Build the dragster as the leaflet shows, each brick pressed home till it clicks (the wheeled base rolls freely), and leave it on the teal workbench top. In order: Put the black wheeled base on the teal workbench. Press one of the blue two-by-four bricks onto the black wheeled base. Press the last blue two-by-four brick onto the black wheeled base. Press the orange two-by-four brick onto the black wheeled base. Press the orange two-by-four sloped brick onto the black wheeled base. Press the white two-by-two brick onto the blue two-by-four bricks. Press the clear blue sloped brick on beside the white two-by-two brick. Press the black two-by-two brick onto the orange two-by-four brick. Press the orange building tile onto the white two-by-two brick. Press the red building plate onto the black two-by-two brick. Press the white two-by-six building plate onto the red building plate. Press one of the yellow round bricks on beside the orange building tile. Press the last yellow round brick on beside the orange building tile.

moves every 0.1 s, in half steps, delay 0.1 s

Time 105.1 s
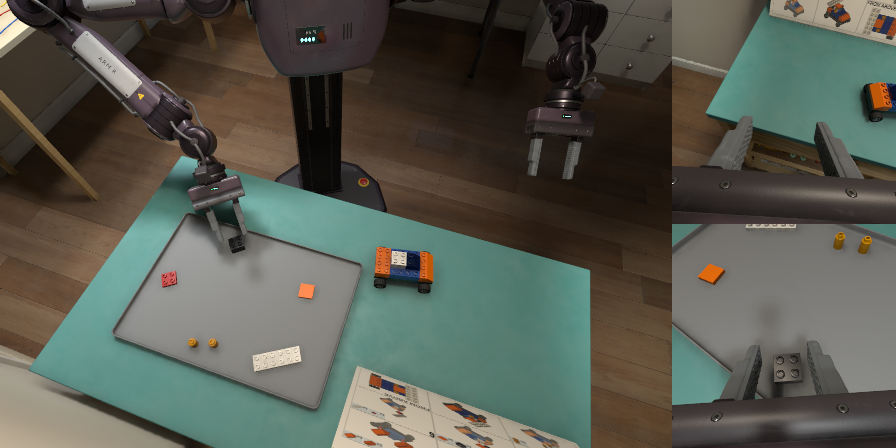C560 R440690351528568432407500462044e361602427 L608655369491564424401499511059e613609497

hold
hold
hold
R501516503
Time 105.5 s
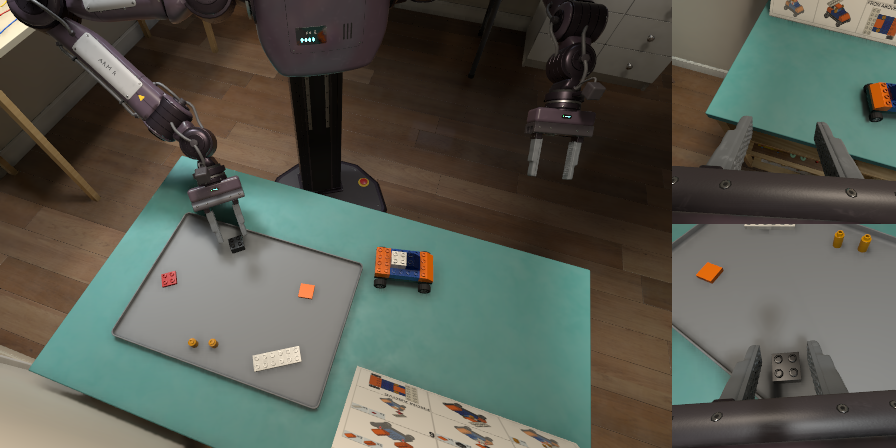C560 R440690351528568432407500462044e361602427 L607655369491564424401499511059e613609497

R502534501
R500540500499502502500
R499536502
R498522503500500500500
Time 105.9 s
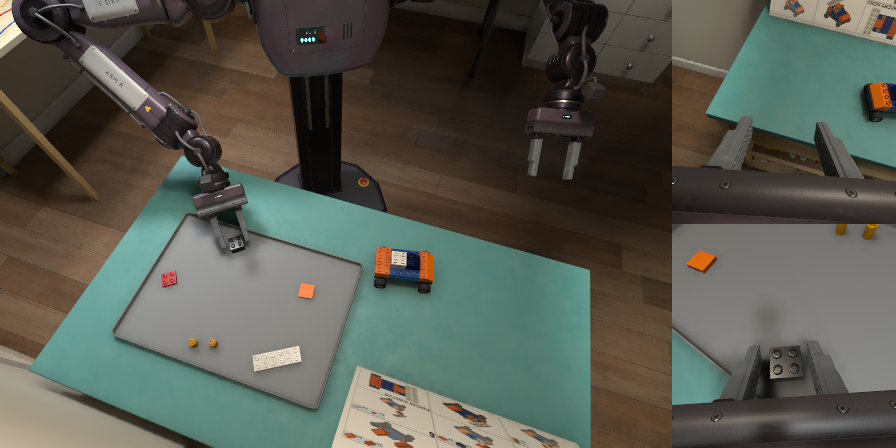C560 R441698351526568432407499463044e362607424 L607655369491564424401499511059e613609497

hold
hold
R499498502500500500476
hold
hold
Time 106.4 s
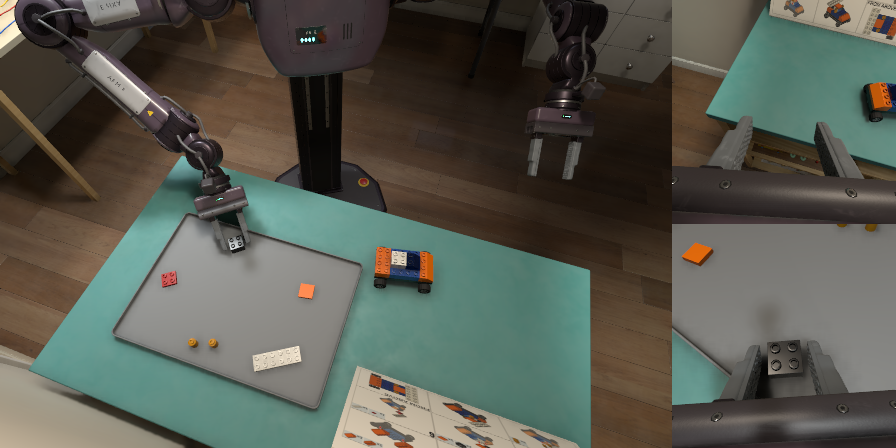C560 R441699351527568432407500463044e362608423 L607655369491564424401499511059e613609497

hold
hold
hold
hold
R499490502
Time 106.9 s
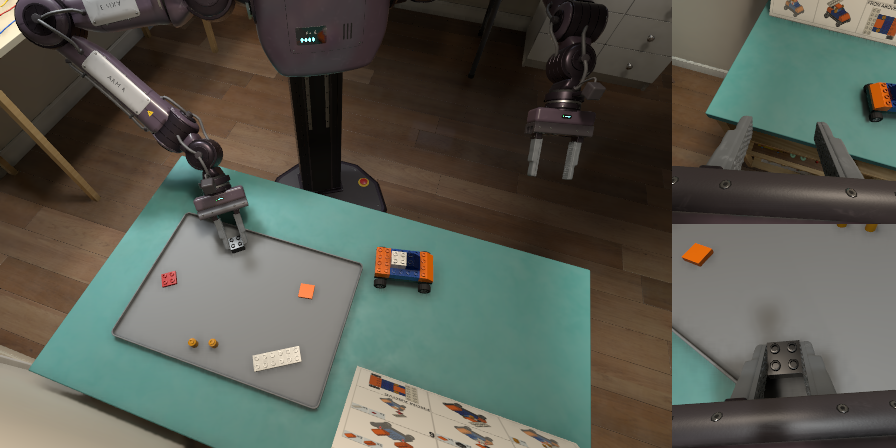C560 R441699351527568432407500463031e362608423 L607655369491564424401499511059e613609497

R500478504
R500466504
R503456502
R521448497500492500500
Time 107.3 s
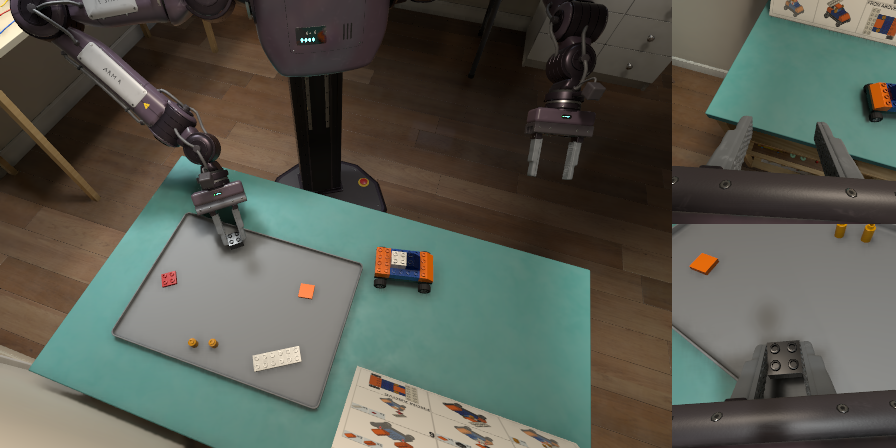C560 R441692351527568432407500463031e361603426 L607655369491564424401499511059e613609497

R543446492500484500500
R571460489500474500500
R591474485500468500500
R598484485500466500500
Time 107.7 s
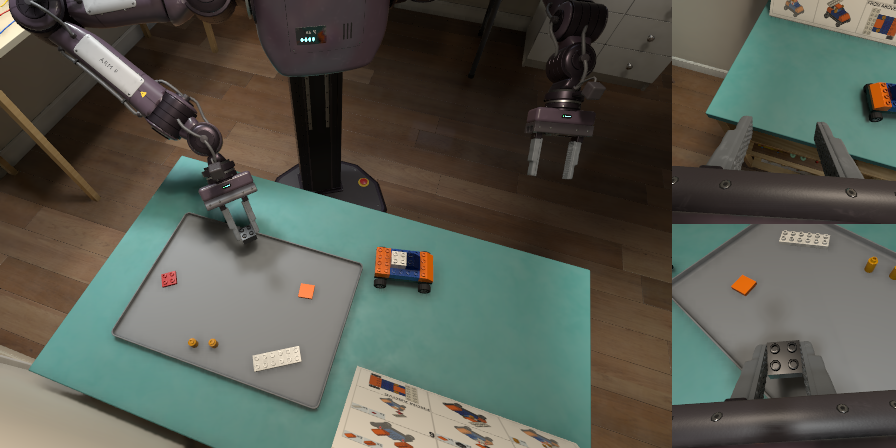C560 R456683349539568438415499447031e363607421 L608655369491564424401499511059e613609497

R600488486500464500500e528552435
R600490486501462498500e536546430
R600490486500464500500
R599490488500464500500
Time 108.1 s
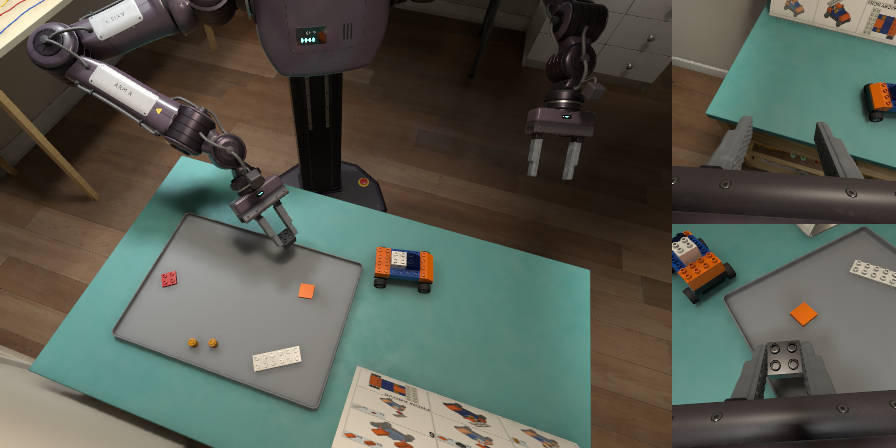C560 R478681345554568451433499425031e371619406 L607655369491564424401499511059e613609497

R597488486500464500500
R597488486500464500500
R596490488500464500500
R596490488501464498500
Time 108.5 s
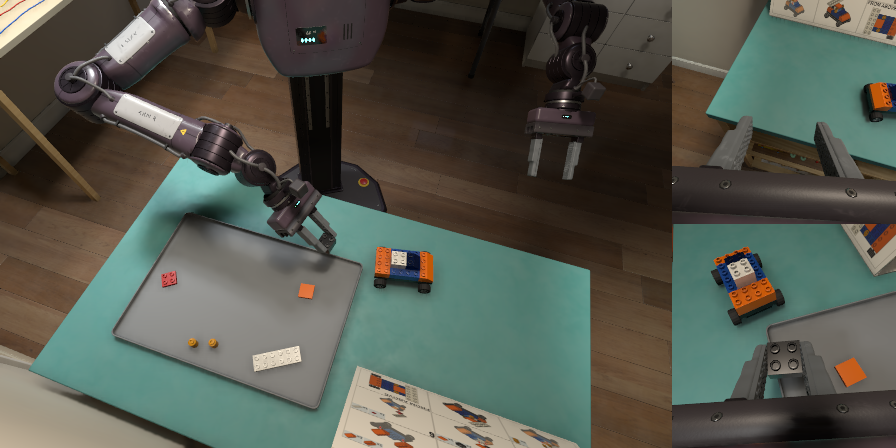C560 R501679342566568468457500410031e385626391 L608655369491564424401499511059e613609497

R595490490501466498500
R590492489500466500500
R583496489498468499500
R559504493498478499500
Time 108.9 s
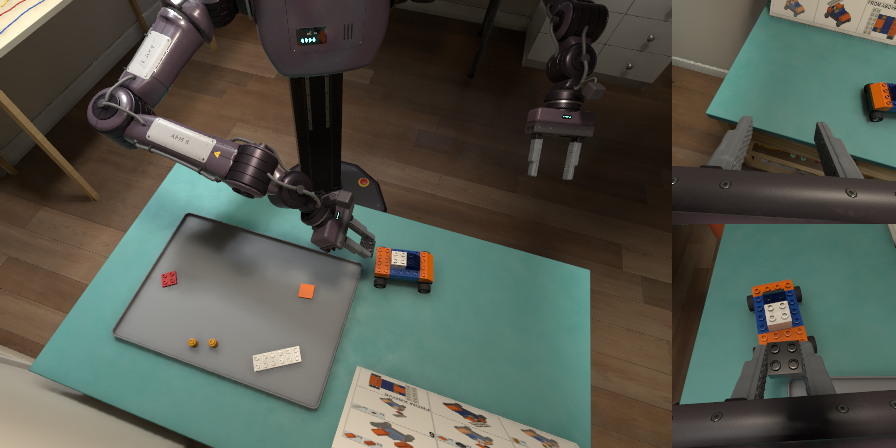C560 R521678339572568487482500402031e403628379 L608655369491564424401499511059e613609497

R534512498500486500500
R514512500
R500506500
hold
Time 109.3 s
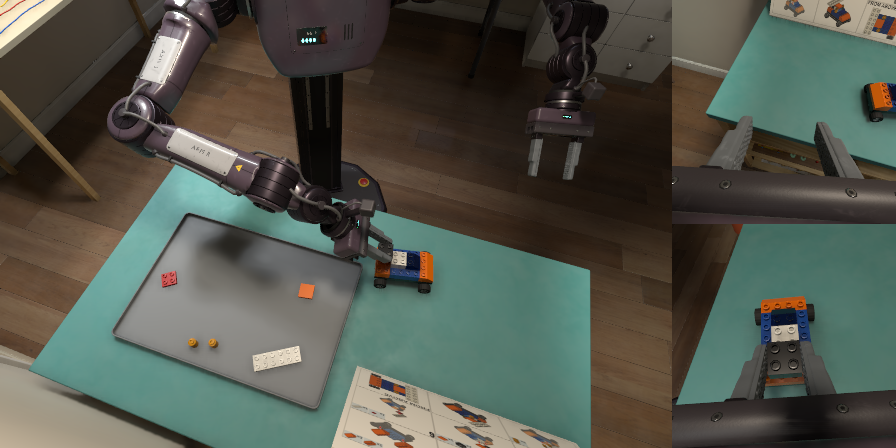C560 R527680338573568492489500401031e408629377 L608655369491564424401499511059e613609497

R497500501
hold
hold
R497502501498500499500
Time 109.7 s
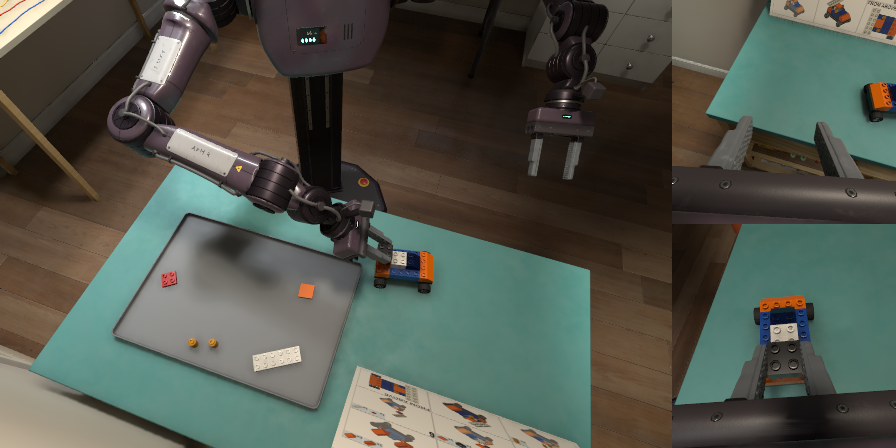C560 R527681338573568492488500401031e408629377 L608655369491564424401499511059e613609497

R497508501
R497514501499500497500
R499516502
R499516502
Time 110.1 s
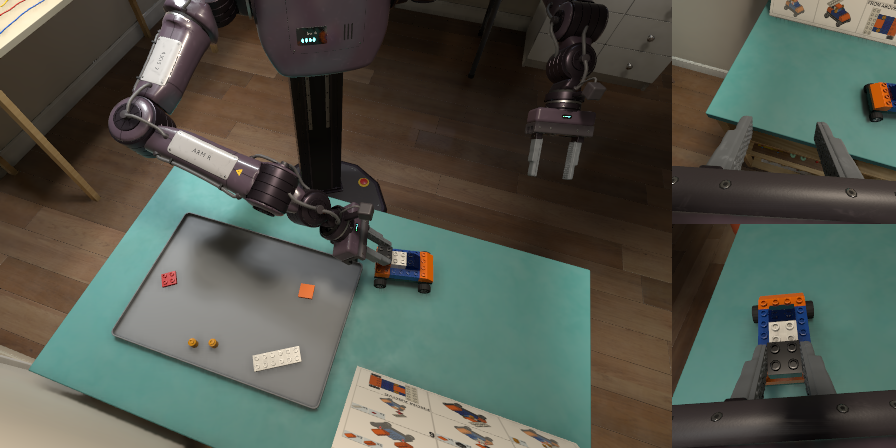C560 R526684338573567491488500401031e408630378 L608655369491564424401499511059e613609497

R502514501
R502510501
R499506502
R496506502
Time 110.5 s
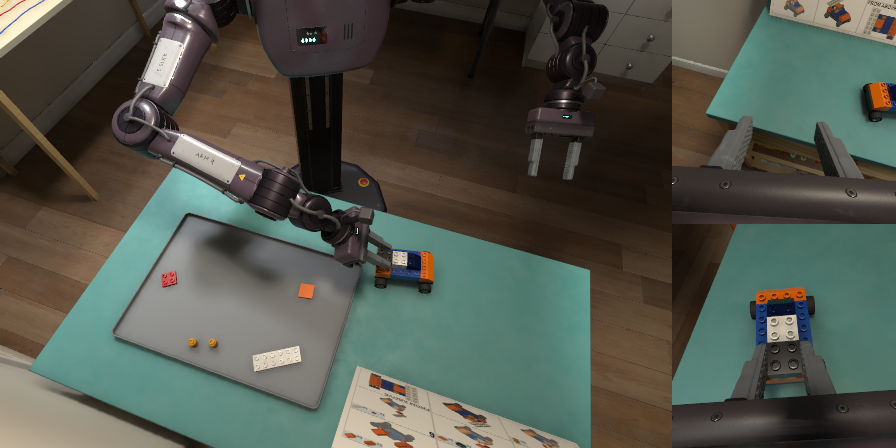C560 R527686338573567491488500401031e409632378 L608655369491564424401499511059e613609497

R496506502499500502500
R496512502
R496516502501500503500
R493520503
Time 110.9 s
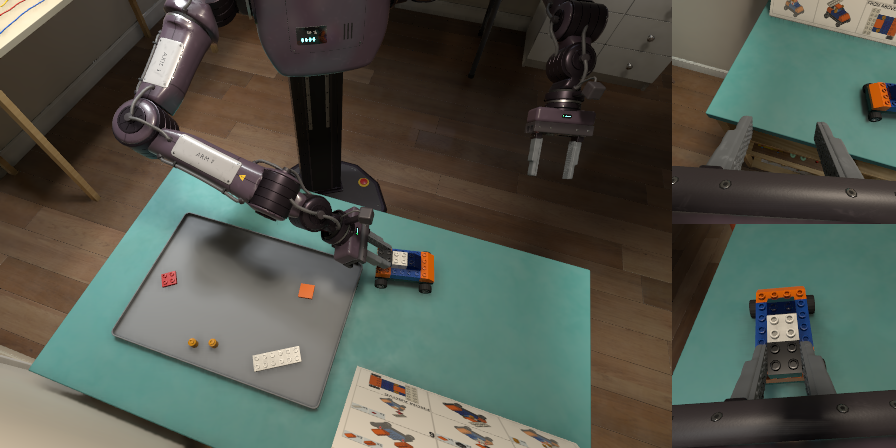C560 R527687338573567491488499401031e409632378 L608655369491564424401499511059e613609497

R493520503502500504500
hold
hold
R495520504
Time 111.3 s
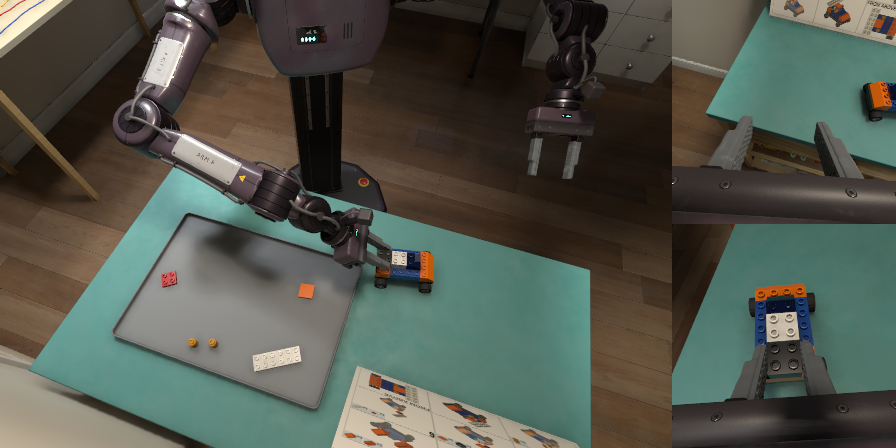C560 R527687338574567491489499401031e409632378 L608655369491564424401499511059e613609497

hold
hold
hold
R496510502501500503500
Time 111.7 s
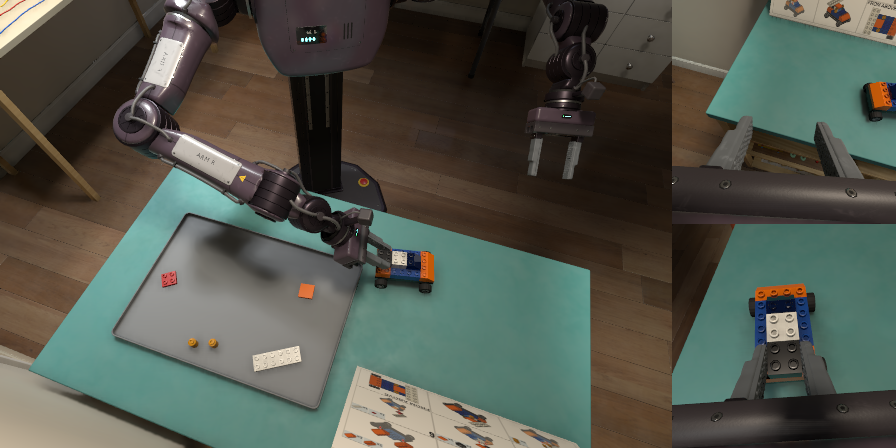C560 R527687338574567491489499401031e409632378 L608655369491564424401499511059e613609497

R497500501499500502510
R499498502
R499498502500500500500
hold
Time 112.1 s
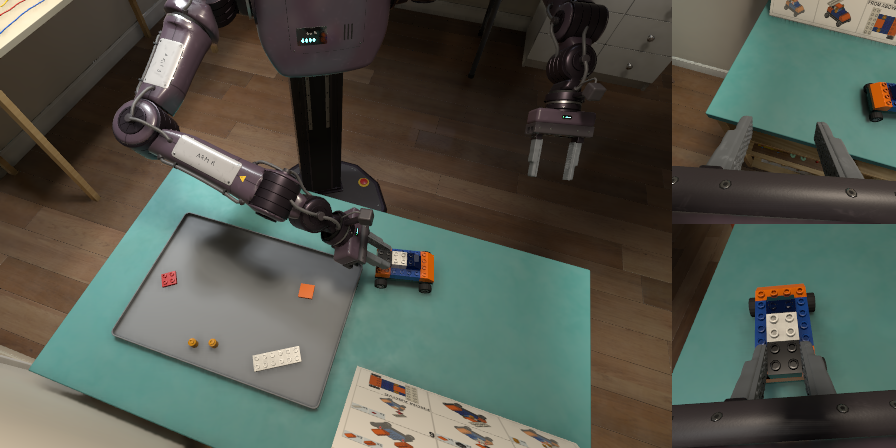C560 R527687338573567491489500401031e409632378 L608655369491564424401499511059e613609497

hold
hold
R499496502
R497490501
R497482501
